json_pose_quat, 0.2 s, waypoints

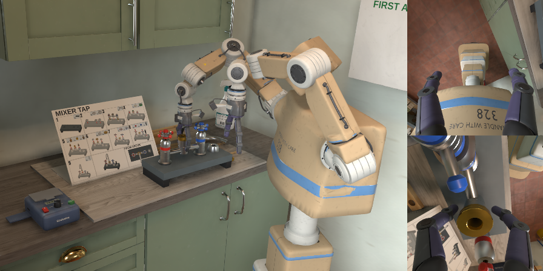R 368 -424 140, 0 0 -100, -18 98 0, 64, tips 0 -41 146, 0 40 147. L 283 -33 307, 0 0 -100, 0 -100 0, 126, tips 0 75 146, 0 -74 147. Base. Camera 726 1333 864, -23 -91 -35, -97 22 6
{"right": {"position": [0.368, -0.424, 0.140], "rotation": [0.001, -0.092, 0.996, 0.001], "gripper": 0.064, "thumb": [0.000, -0.041, 0.146], "index": [0.000, 0.040, 0.147]}, "left": {"position": [0.283, -0.033, 0.307], "rotation": [0.001, -1.000, 0.000, 0.001], "gripper": 0.126, "thumb": [0.000, 0.075, 0.146], "index": [0.000, -0.074, 0.147]}, "base": [0.000, 0.000, 0.000]}

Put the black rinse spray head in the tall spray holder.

{"right": {"position": [0.369, -0.424, 0.161], "gripper": 0.065}, "left": {"rotation": [0.000, -1.000, 0.001, 0.000]}}
